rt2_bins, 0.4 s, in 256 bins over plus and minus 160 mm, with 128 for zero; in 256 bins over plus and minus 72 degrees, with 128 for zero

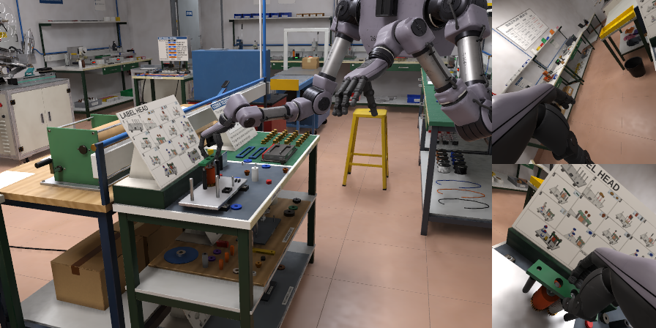R 550 -414 939, 3 -1 -100, 66 -75 3, 24, tips 15 25 124, 22 65 125, 5 64 125, -12 43 56, -28 40 51. L 438 231 1196, 13 16 -98, -99 11 -12, 96, tips 15 12 123, 26 -105 124, 5 -106 125, -16 -106 122, -40 -102 103. Base. Camera 1271 1083 1424, -48 -82 -30, -86 51 -2

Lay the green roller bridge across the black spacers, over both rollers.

0 128 128 127 128 128 128 229 128 128 128 128 128 128 128 128 128 128 128 128 128 128 128 128 128 128 128 128 128 0 128 128 128 128 128 128 128 128 128 128 128 128 128 128 128 128 128 128
